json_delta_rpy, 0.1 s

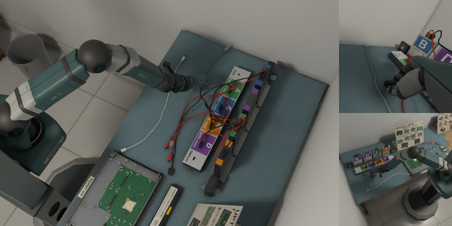R 617 -376 32, 34 6 -94, 55 -82 14, 0, tips 16 36 124, 16 55 125, 6 45 64. Base. Camera -116 -764 1431, 35 28 -89, 49 -87 -7

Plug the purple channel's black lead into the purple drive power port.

{"arm": {"position": {"x": 0.5, "y": -0.4, "z": 0.5}, "rotation": {"roll": -2.0, "pitch": 2.1, "yaw": 2.9}}}
